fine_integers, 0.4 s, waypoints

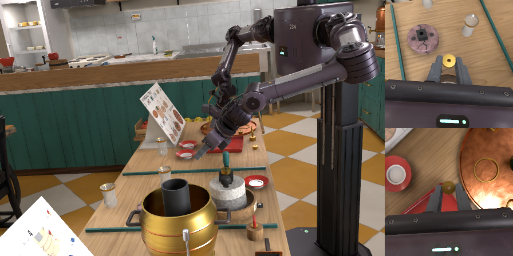R 299 -433 86, 22 -45 -87, -90 -45 0, 24. L 592 152 192, 49 -50 -71, -72 -70 0, 23. Base. Camera 970 1243 651, -30 -91 -30, -94 34 -10
29912,-43307,8616,23773,-14706,6327,2366,59219,15194,19213,24504,-10304,10084,2305,0,0,0

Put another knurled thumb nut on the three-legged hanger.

29919,-43254,8653,23748,-14684,6352,1380,59236,15257,19201,24492,-10294,10083,1329,-199,-2067,303
